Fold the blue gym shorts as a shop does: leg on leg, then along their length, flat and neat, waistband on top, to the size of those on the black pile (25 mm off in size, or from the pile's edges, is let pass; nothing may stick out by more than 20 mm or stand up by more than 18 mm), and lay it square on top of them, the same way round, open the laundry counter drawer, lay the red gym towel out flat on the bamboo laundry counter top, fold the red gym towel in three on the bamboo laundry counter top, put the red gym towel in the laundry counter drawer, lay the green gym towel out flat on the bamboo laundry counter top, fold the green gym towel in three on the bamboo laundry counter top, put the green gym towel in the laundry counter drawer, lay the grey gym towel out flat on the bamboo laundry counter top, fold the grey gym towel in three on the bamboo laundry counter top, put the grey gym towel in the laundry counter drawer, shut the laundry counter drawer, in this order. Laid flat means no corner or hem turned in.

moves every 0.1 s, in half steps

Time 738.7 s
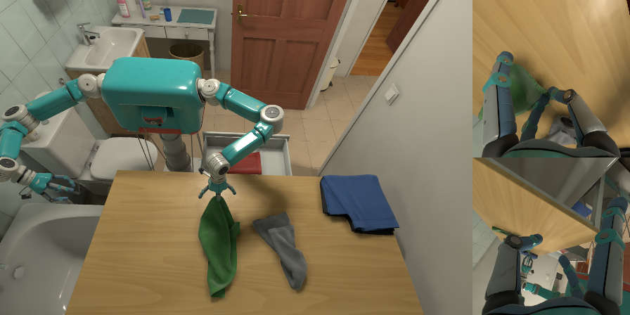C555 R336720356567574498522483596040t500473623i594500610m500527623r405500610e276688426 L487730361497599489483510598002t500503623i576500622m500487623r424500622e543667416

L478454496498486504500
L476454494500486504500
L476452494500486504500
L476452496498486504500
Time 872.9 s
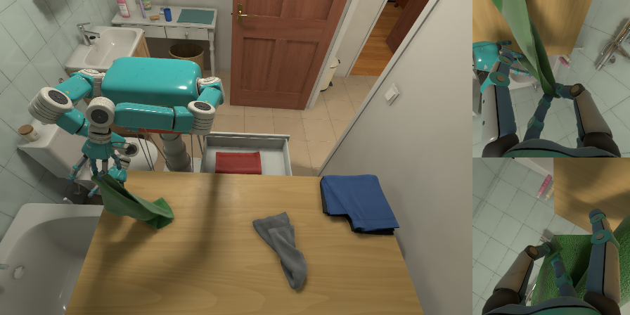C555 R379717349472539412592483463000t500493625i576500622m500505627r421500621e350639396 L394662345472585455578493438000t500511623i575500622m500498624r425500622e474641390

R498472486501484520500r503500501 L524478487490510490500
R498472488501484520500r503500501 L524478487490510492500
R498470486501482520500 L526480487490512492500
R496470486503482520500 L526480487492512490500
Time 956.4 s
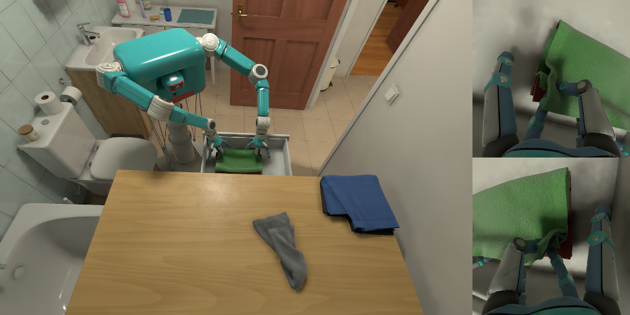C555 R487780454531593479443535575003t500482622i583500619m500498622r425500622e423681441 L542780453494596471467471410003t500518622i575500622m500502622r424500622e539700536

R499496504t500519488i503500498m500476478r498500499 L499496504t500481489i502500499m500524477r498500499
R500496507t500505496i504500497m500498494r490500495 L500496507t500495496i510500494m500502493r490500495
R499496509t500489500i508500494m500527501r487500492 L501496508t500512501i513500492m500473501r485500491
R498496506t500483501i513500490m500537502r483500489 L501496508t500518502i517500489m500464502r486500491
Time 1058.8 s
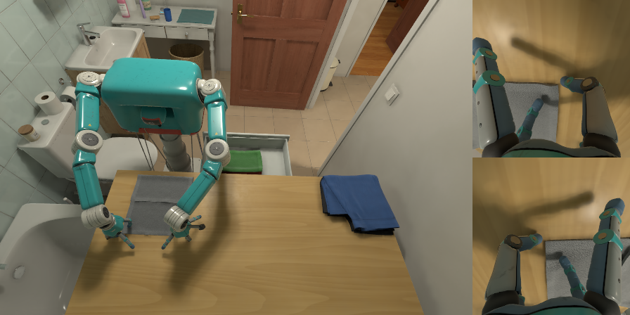C555 R388754327506600506572491569042t500473623i592500612m500528623r406500610e360685391 L450754327494600507569509428042t500528623i596500609m500472623r404500608e489686385

L500500502
hold
R500496502
hold
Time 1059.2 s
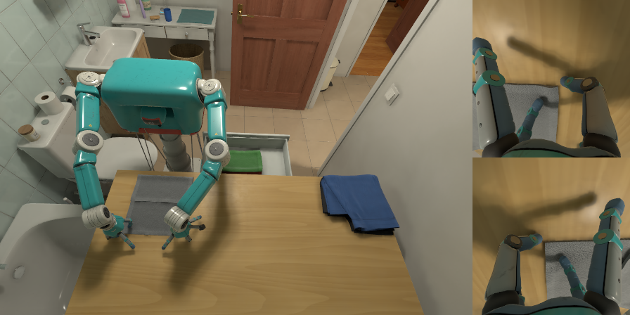C555 R388755327506600506572491569042t500473623i592500612m500528623r406500610e360685391 L450755327494600507569509428042t500528623i596500609m500472623r404500608e489686385

hold
R500498502 L500498502
R500500502 L500500502
R502502502 L500502502
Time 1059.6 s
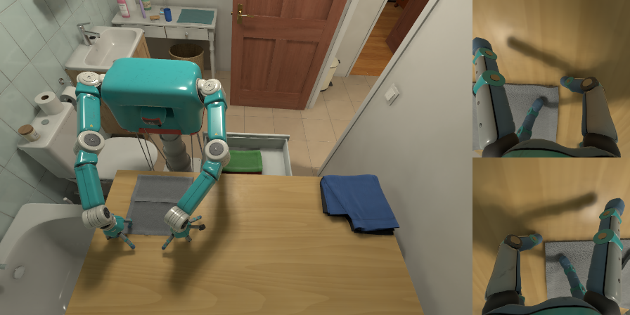C555 R388755327506600506572491569042t500473623i592500612m500528623r406500610e361686391 L450755327494600507569509428042t500528623i596500609m500472623r404500608e489686385

R500504502 L500504502
R500506504 L500504502
R500506504500500500500t500499500 L500504502
L500506504
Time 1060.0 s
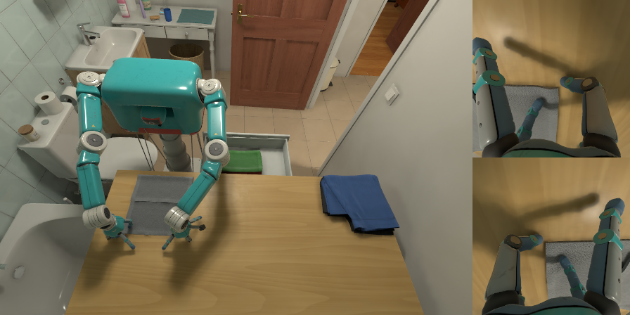C555 R388755327506600505572492569041t500473623i592500612m500528623r406500610e362687392 L451756327494600506569509428042t500527623i596500609m500472623r404500608e488687385

R500506504 L500506504500500500500
Rt500498501
hold
Rt500497501 Lt500501501m500501500
Rm500499500
hold
R500506504t500497502
hold
Rt500496502
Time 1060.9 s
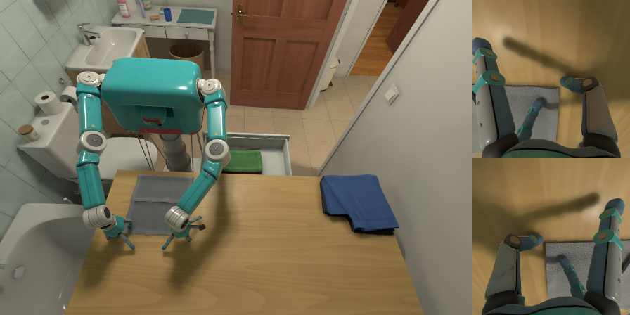C555 R388755327506600505572492569041t500474623i592500612m500528623r406500610e362687392 L451756327494600505569508428041t500527623i596500609m500472623r404500608e489687385

L500504502t500502501
hold
Rt500502501m500495500r498500498 Lt500497501m500504500
Rt500504501 Lt500496500m500505500
Rt500504500m500494500 Lt500495500
R502506506t500505500m500494500 L498506504t500494500m500505500
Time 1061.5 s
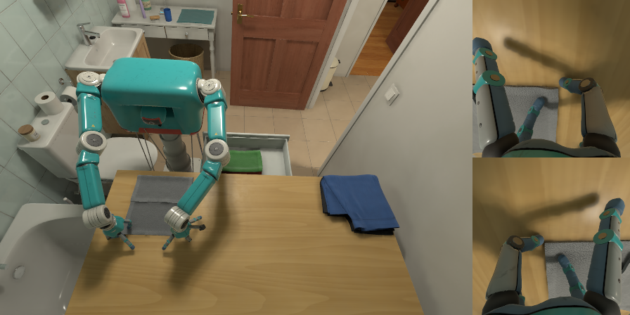C555 R387755327506600505572493569036t500476623i592500612m500525624r406500611e362687392 L451756326494600505569508428036t500525623i596500609m500475623r404500608e489687385

Rt500506500m500494500 Lt500495500m500505500
Rm500493499 Lt500495500m500505500
Rt500505500m500493499 Lt500495500m500506500
Rt500505500m500493499 Lt500495500m500506499
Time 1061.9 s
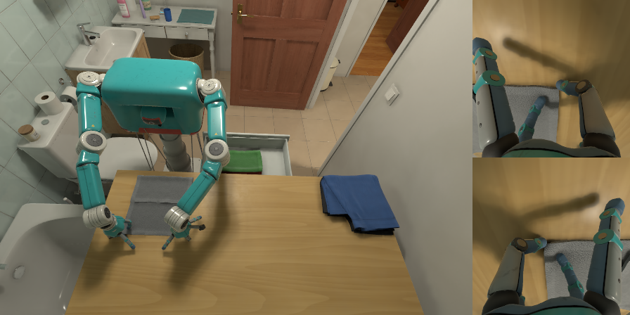C555 R388755327506600505572492569026t500482623i592500612m500521624r407500611e362687391 L450756327494600506569508428027t500519623i596500609m500478624r404500608e489687385

Rt500505500m500493499 Lt500495500m500507499
Rt500505500m500498499 Lt500495500m500507499
R498506502t500505500 Lt500495500m500502499
Rt500505500 Lt500495500
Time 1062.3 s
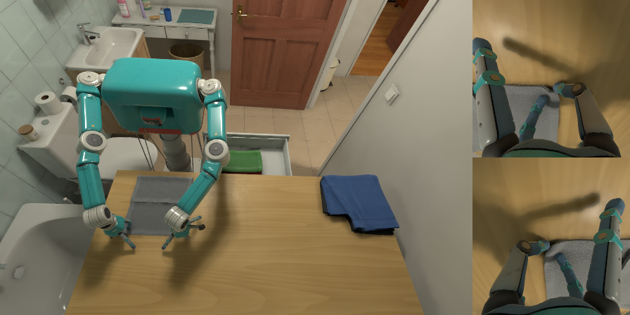C555 R388755327507600505572491569018t500488623i592500612m500519624r407500611e362687392 L450756327494600506568509428018t500513623i596500609m500481624r404500608e488687385

R498506502t500505500 Lt500495500
Rt500505500m500499500 Lt500495500
Rt500505500 L502506502t500495500m500501500
R498506502t500505500 Lt500495500
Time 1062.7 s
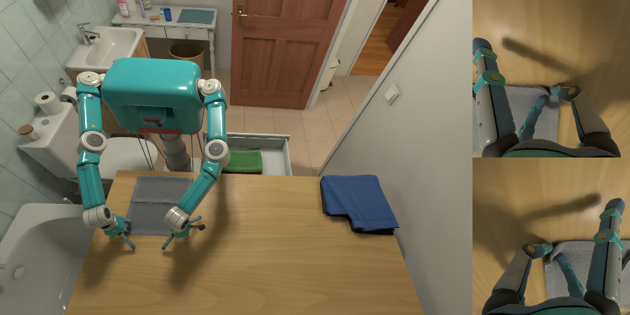C555 R388756327507600505572491569013t500494623i592500612m500520623r407500611e362687392 L450756327494600506569509428013t500506623i596500609m500480623r404500608e488687385

R498506502500500502500t500505500 Lt500496500
Rt500505500 Lt500495500
R498508502t500502499m500498499 Lt500495500
Rt500510493i502500498m500483492r499500499 Lt500495497m500509497r501500501
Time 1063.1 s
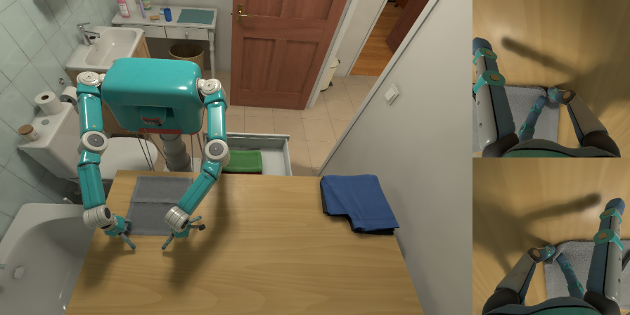C555 R388756327506600505572492569007t500499623i592500612m500520623r407500611e363688392 L450756327493600506569509428007t500501623i596500609m500480623r404500608e489687385

R498506502t500518485i499500500m500469482r501500501 Lt500486489i498500502m500524487r504500503
Rt500523479i497500502m500463473r504500503 Lt500479481i495500504m500535476r505500504
Rt500521481i496500503m500465475r505500504 Lt500478481i493500506m500535474r505500504
R494504500i497500502m500466475r505500504 L504504500r505500504
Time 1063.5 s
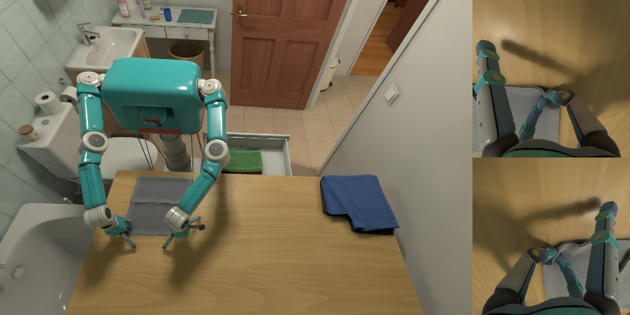C555 R389756328506600506572491569001t500502620i587500616m500516621r410500614e363688392 L450756327493600506568509428001t500498621i592500612m500483621r408500612e488687385

Rr506500504 Lt500479482i495500504r505500504
R494506500i499500500r504500503 Li495500504r506500504
L504506500r506500504
Rr502500501 Li497500502r506500504
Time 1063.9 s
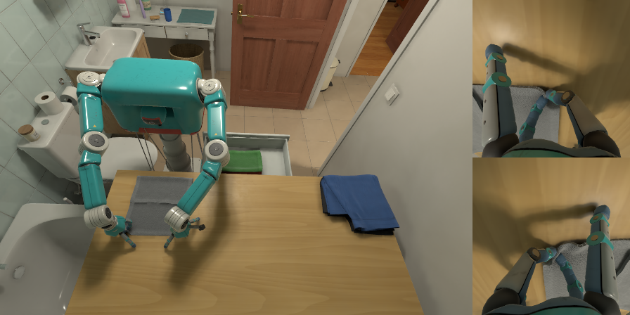C555 R389756328507600506572491569001t500502620i582500620m500516621r415500617e363688392 L450757327493600506568509428001t500497620i587500616m500483621r414500616e488687385

Rr501500500 Lr506500503
Lr506500503
Rr503500501 Li498500501
Rr505500503 Lr505500502
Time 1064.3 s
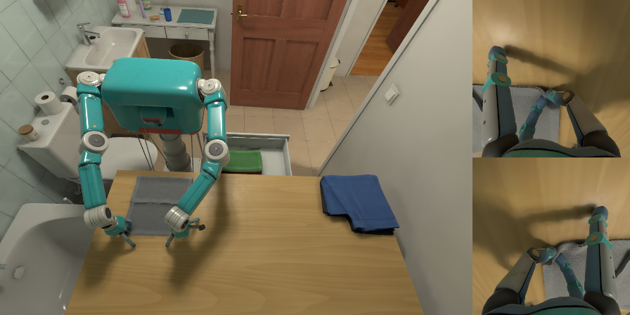C555 R389756328507600506572491569001t500502620i581500620m500516621r418500618e363688392 L450757327493600506568509428001t500497620i584500618m500483621r421500620e488687385

Rr506500503 Li498500501r504500502
Rr505500503 L504504500i497500501
Li497500502
Rr503500501 L504506500i497500502
Rr501500500 Li496500502
Li499500500
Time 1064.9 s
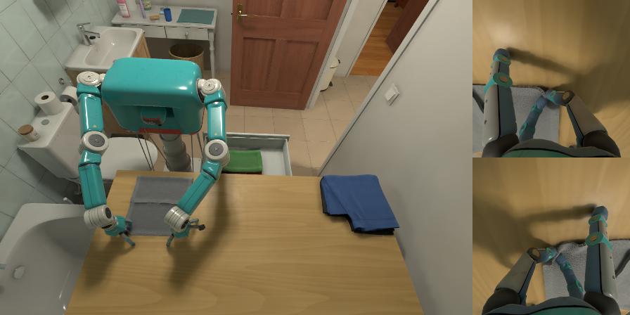C555 R389756328507600506572491569001t500502620i581500620m500516621r424500622e363688392 L450757327493600506568509428001t500497620i579500621m500483621r425500622e488687385

Rr501500500
Li499500500
L504504500i497500501
hold
R494506500
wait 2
R496498500500498502500e480484493 L502494502500502498500
R496486504e458460485 L502484504
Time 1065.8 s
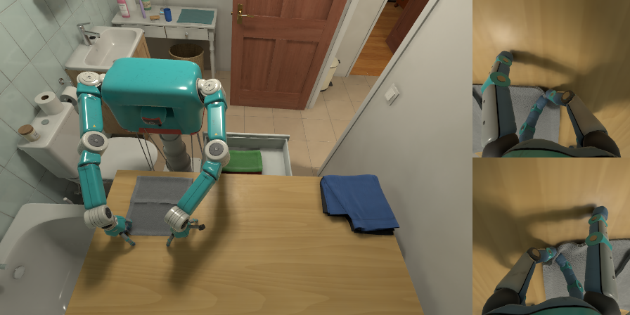C555 R389756328506600506572492569001t500502620i581500620m500516621r425500622e362687391 L450756327494600506568509427001t500498621i576500621m500484621r425500622e489687385

R496478508498496502500 L500474506498504498500
R498468510498494502500 L500466510498504496500
R500468514 L500468514498504496500
R500466512498494500500 L500468512498506498500
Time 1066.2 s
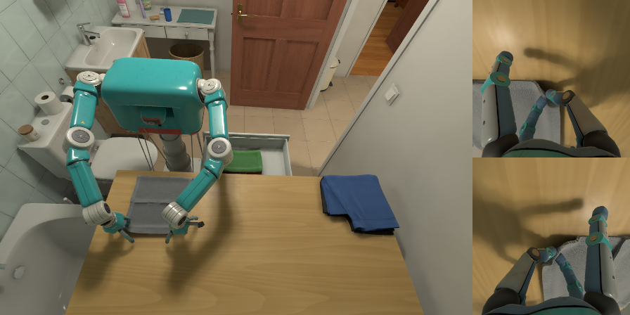C555 R388751329505600505570493571001t500502620i581500620m500516621r425500622e354677389 L450751329496600505566507425001t500498621i576500621m500484621r425500622e492683385

R500466514498490500500 L498466512498510500500
R500464516500486502500 L498464516500514500500
R500464518500484502500 L501464520500516500500
R501464522498484500500 L501464520500516498500
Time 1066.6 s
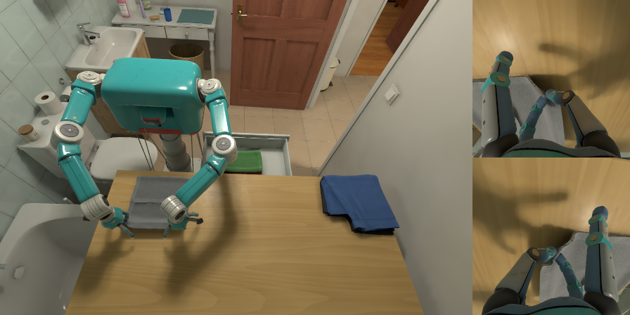C555 R388744332503600505563494578001t500502621i581500620m500516621r425500622e348669388 L450744332497600505559506419000t500498621i576500621m500484621r425500622e496679386

R499462524498484500500 L499464522498518498500
R499464526500482500500 L501464526498518500500
R501468528500478502500 L503468528500520500500
R503472530498476502500 L501472530500524500500
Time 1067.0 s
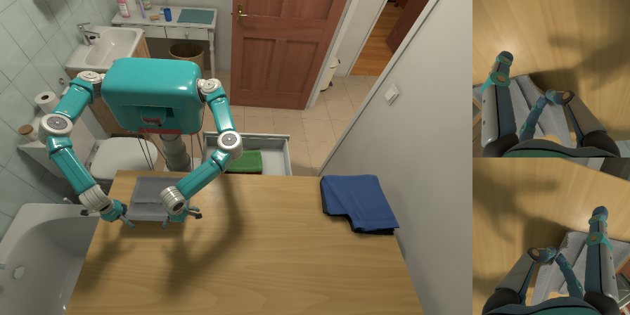C555 R388737338502600504551495586000t500502621i581500620m500516621r425500622e343660389 L450737337498600504547505412000t500498621i576500621m500484621r425500622e501675387

R501474534498474500500 L499474534498526498500
R501472538498472500500e478462509 L499472538498526498500
R503472542498472500500m500467476e480460511 L501474540498528500500
R503474544498472500500 L503476544498528500500
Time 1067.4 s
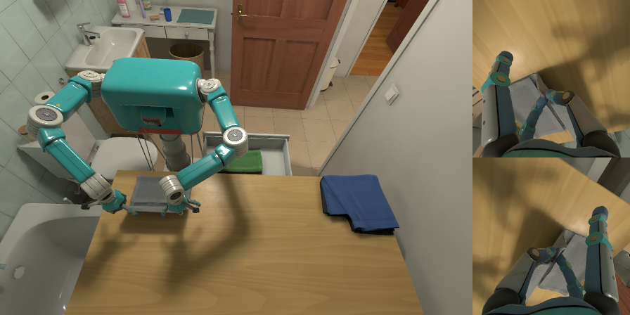C555 R389731346501600503533497595000t500502621i581500620m500515621r425500622e338652390 L450731345500600503528503404000t500498621i576500621m500484622r425500622e507671389

R501478544498472500500 L501478546498528500500
R501480546496472502500 L499480546498528500500
R501484548496472502500 L501484546498528498500
R501488546498472500500 L501490544498530498500
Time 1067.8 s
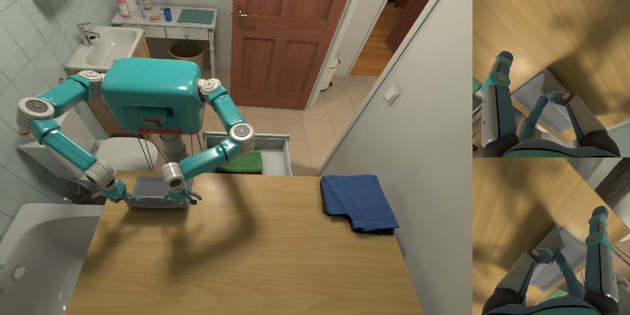C555 R389728355499600500512500599000t500502621i581500620m500515621r425500622e333646393 L451728354501600501507501400000t500498621i576500621m500484621r425500622e513668391

R501494544498472500500e486478510 L501494544496530500500
R501500544496472500500 L501500544496528502500
R501506546496472500500 L501506546496528502500
R501508546496472498500 L501510546496528500500
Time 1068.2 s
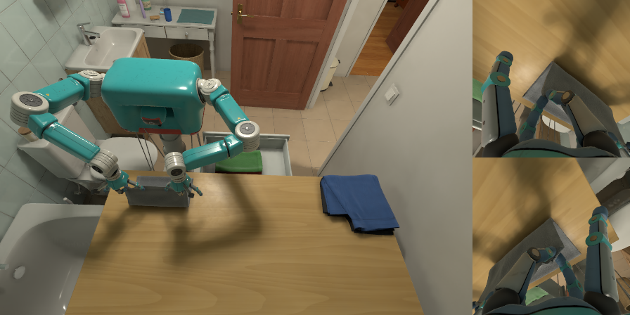C555 R389728365500600498491502600000t500502621i581500620m500515621r425500622e330642394 L451728364500600497485497401000t500498621i576500621m500484621r425500622e518668394

R499512546496472498500 L501512544496528500500
R499514544496472498500 L503514544496526500500t500479481
R499518542496472500500e496492504 L503518544496526500500
R499520542496474500500 L503520540496526502500
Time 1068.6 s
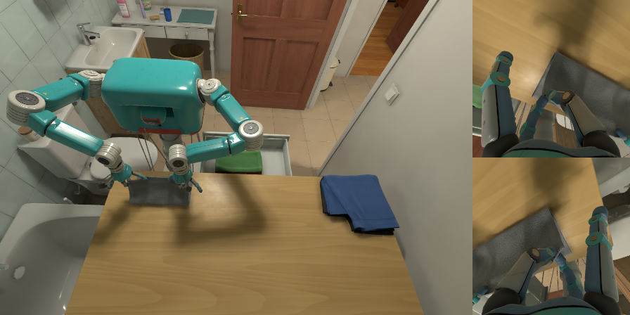C555 R389732374502600495470506595000t500502621i581500620m500515621r425500622e328641395 L451732373498600494465494407000t500498621i576500621m500484621r424500622e521669396

R499520538496474500500 L505518536496526502500
R497520534496476500500 L505520534496526500500
R495520532496480500500 L505520532496522500500
R497520530496482498500 L505520530498516500500
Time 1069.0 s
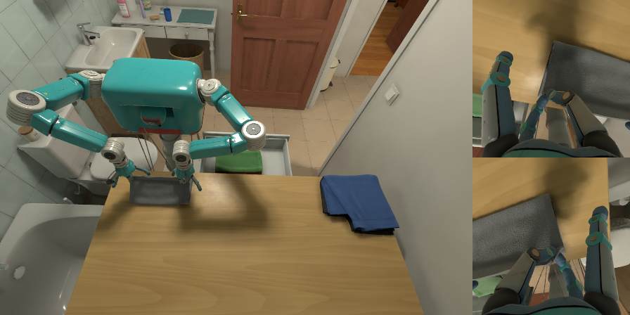C555 R389736381504600492454509588000t500501621i581500620m500515621r425500622e328642395 L451736380496600491449490415000t500498621i576500621m500485621r424500622e524672397

R499522528496484498500 L505522528498514502500
R499524526496486498500 L503524524496514502500
R499526524498486498500 L503524522496514502500
R499526522498488498500 L503526522498514502500
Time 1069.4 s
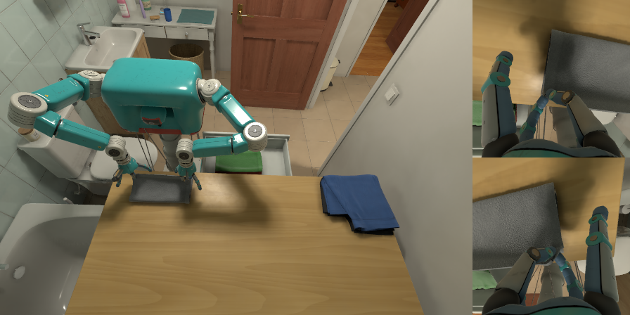C555 R390742387507599490444512582000t500501621i581500620m500515621r425500622e328644394 L451741385493599490440487421000t500498621i576500621m500485621r424500622e526675399

R499524520496488500500t500522481e510510494 L503526520498512500500
R498524518496488500500e510510494 L502524518498510500500
R498524516498490498500e506514494 L502522516498510502500
R496522514498492498500 L502520514498510502500
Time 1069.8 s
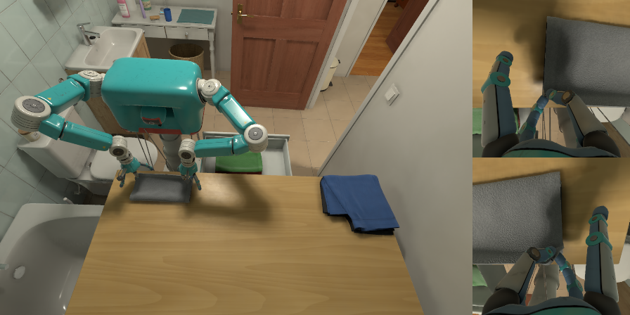C555 R390747391509599489438515577000t500501621i581500620m500515621r425500622e330647393 L451747389490599489434485427000t500498621i576500621m500485621r424500622e527679400

R496512508 L504512508
hold
R498500500500500502500
hold
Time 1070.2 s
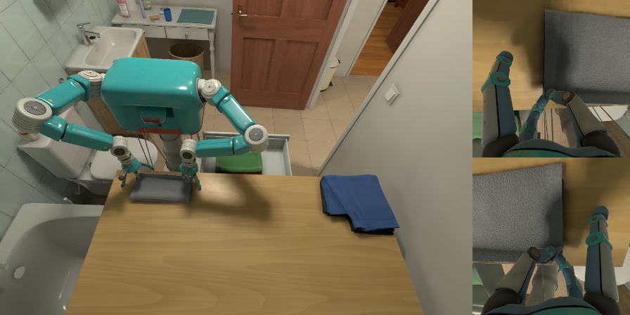C555 R390749392510599488436516575000t500501621i581500620m500515621r425500622e330648392 L451749390489599489432484428000t500498621i576500621m500485621r424500622e528680400

hold
R500498502500500500500 L500498502500500500500
hold
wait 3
Rt500514488m500474483r496500498 Lt500486487i503500499m500526482r496500498
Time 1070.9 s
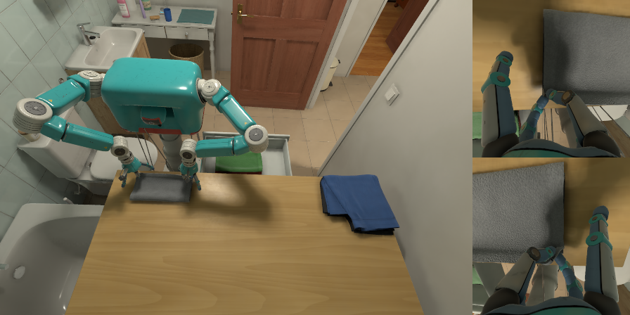C555 R390749392510599488436516575000t500501621i581500620m500515621r425500622e330648392 L451749390489599488432484429000t500498621i576500621m500485621r424500622e528680400

Rt500493498i510500493m500493495r490500495 Lt500508498i510500494m500508495r488500494
Rt500473502i515500489m500511502r484500491 Lt500526502i517500490m500489501r485500491
Rt500472502i513500490m500517503 Lt500528502m500483502
Rt500473502m500520504r489500492 Lt500527502i510500493m500480504r493500495
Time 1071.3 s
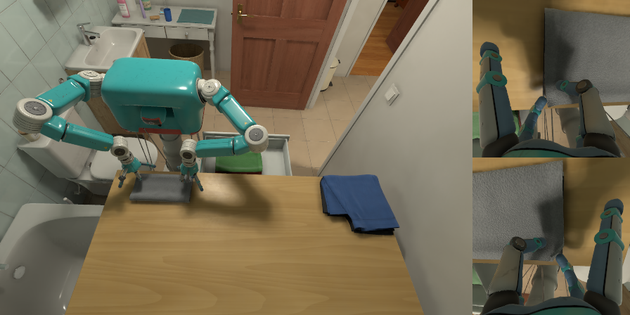C555 R390749392510599488436515575034t500476623i593500612m500523622r411500614e330648392 L451749390489599489432484428033t500523623i592500612m500477622r412500615e528680400

Rt500488501m500511502r492500494 Lt500512501i506500495m500489502r495500496
Rt500497500i503500497m500504500 Lm500496501
Lt500499500r496500497
Rr499500499
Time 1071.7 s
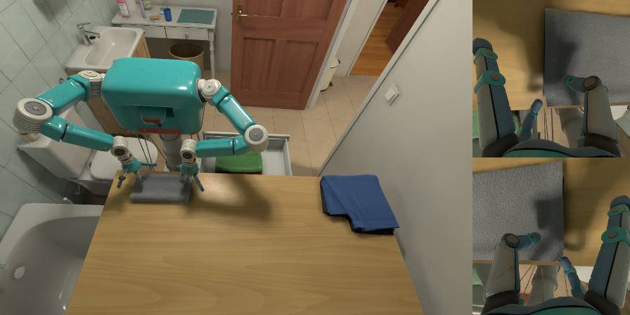C555 R390749392510599488436515575047t500470623i596500609m500530623r404500609e330648392 L451749390489599489432484428047t500531623i596500609m500470623r408500613e528680400

Rt500501500 Lt500499500r497500497
Lr497500497
Lr497500497
Rr498500498
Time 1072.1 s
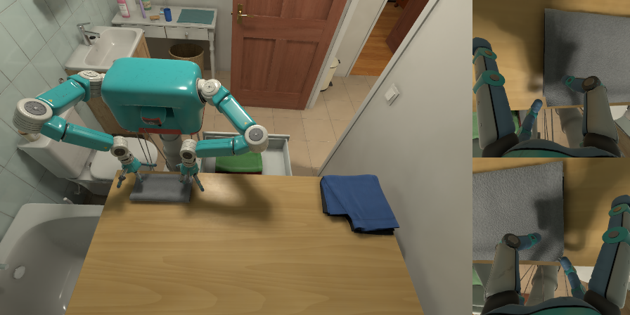C555 R390749392510599488436515575046t500470623i596500608m500530623r405500610e330648392 L451749390489599489432484428047t500530623i596500609m500470623r405500609e528680400

hold
Lr499500499
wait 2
R498490504500504500500 L500492502500496500500
R498482506498508500500 L500484504498492500500
R500478506498512500500 L498480508498488500500
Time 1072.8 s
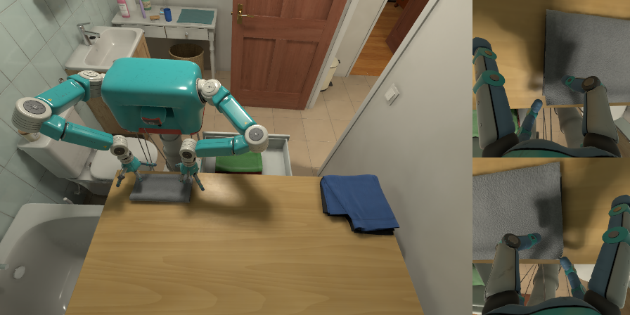C555 R389748392510599488438516577046t500470623i596500608m500530623r405500610e330647393 L451748390490599488434484427047t500530623i596500608m500470623r404500608e528679400

R502476508498514500500 L496478510498488500500
R502476510498514498500 L496476508500488500500
R502476510500512498500 L496476508500488500500
R502478508500512500500 L496478508498488500500
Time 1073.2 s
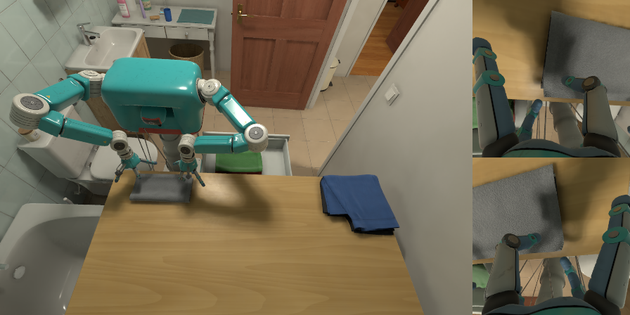C555 R390743394509599486446517583046t500470623i596500608m500530623r405500610e330644394 L451743392491599486441484421047t500530623i596500608m500470623r404500608e527678400

R502480508498510500500 L496482508498490500500
L498490506500494500500
R500496502500502500500
hold
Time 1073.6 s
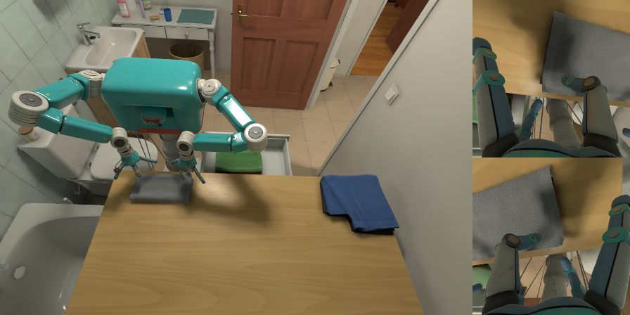C555 R390741395508598485450517585046t500470623i596500608m500530623r405500610e330642395 L450741393492599485445483418047t500530623i596500608m500470623r404500608e527677399

hold
hold
hold
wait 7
R500506502500502500500 L498506502498496502500
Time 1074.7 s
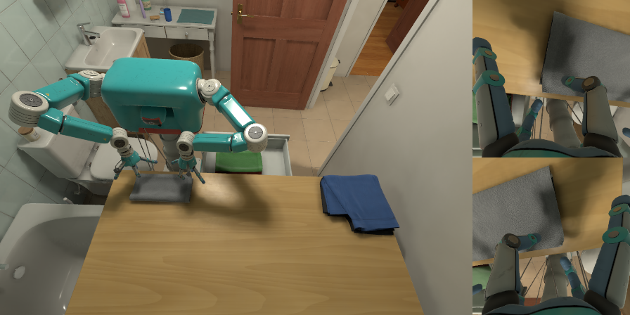C555 R390741395508598485451517585046t500470623i596500608m500530623r405500610e330642395 L450741393491599485446483418047t500530623i596500608m500470623r404500608e527677399

R502516502498506498500 L496516502498494502500
R502524502498508498500 L496524504498492502500
R502528502498508498500 L496528502498492502500
R502530502498510498500 L496528502498492502500
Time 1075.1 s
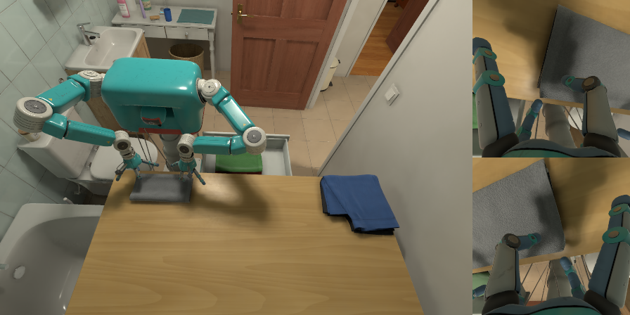C555 R391747395509598483456519588046t500470623i596500608m500530623r405500610e331647393 L449747393491598483451481415047t500530623i596500608m500470623r404500608e526681399

R502528502498510498500 L496526504498490502500
R502524502498508500500 L496524504498490502500
R502520502498506500500 L496520502498494502500
R502510502 L498510502498496502500
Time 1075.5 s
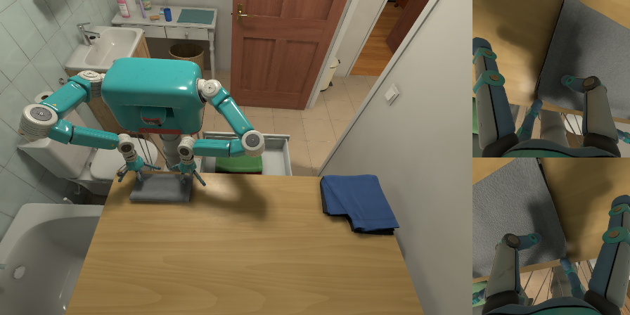C555 R391753395508598481461520590046t500470623i596500608m500530623r405500610e333653391 L448753393490598482456479413047t500530623i596500608m500470623r404500608e525687399

hold
R500498502 L500498502
hold
hold
R500500502 L500500500
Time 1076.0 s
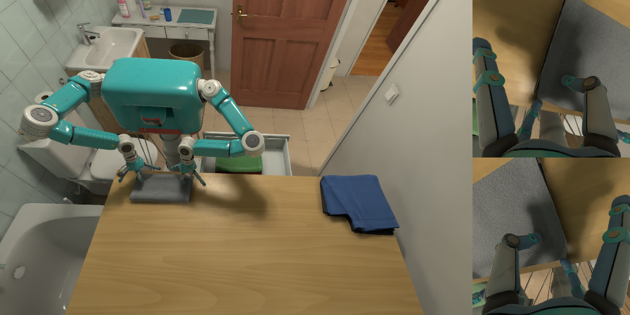C555 R391753395508598481461520590046t500470623i596500608m500530623r405500610e333653390 L448753394490598481457479412047t500530623i596500608m500470623r404500608e525687399

R500502502
R500502500 L498502502
R500502500 L498502500
R500504500 L500504500
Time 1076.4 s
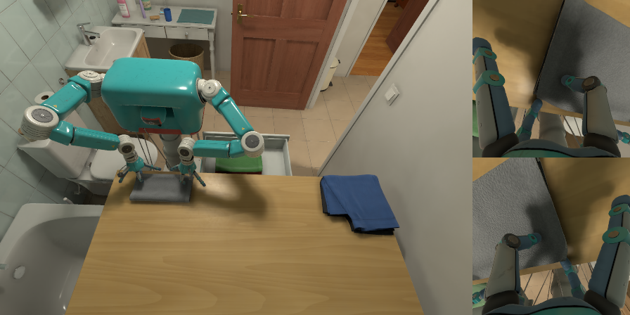C555 R391754395508598481461520590046t500470623i596500608m500530623r405500610e333654390 L448754393490598481457479412047t500530623i596500608m500470623r404500608e525688399

R500504500
R502504500 L500502502
R502504500 L500502500
R500504500 L500504500
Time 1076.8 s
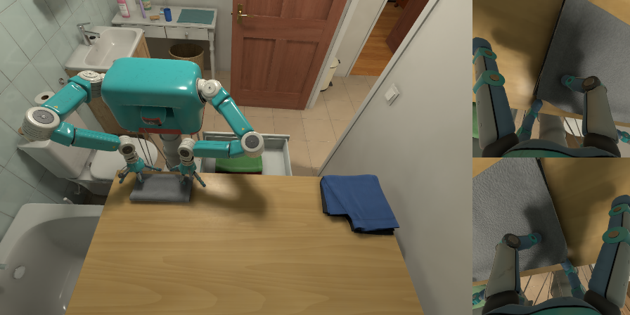C555 R391755395508598482461520590046t500471623i596500608m500529622r405500610e334655390 L448755393490598481457479412046t500530623i596500608m500470623r404500608e525689399

Rm500500501 L500504500
hold
Rm500501502
hold
Rm500502502
Lm500499501
hold
Rt500496501m500507502 Lt500505500m500494502
Rt500495501m500508502 Lt500508500m500490502
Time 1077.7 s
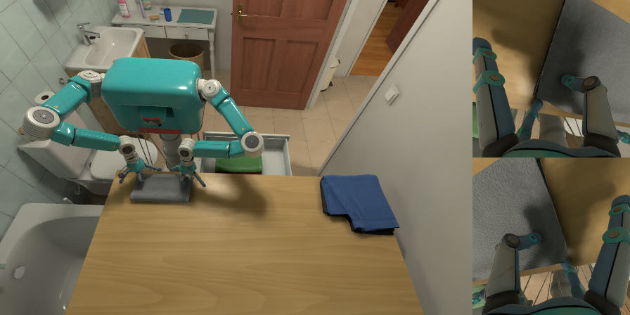C555 R391755395508598482461520590045t500470623i596500608m500528623r405500610e334655390 L448755393490598482457479412046t500531623i596500608m500471622r404500608e525689399

Rt500494501m500509502 Lt500509500m500488502
Rt500496500m500510502 L500500500t500507500m500487502
R500502500m500510502 Lt500501500m500487501
Rm500511502 Lm500486501
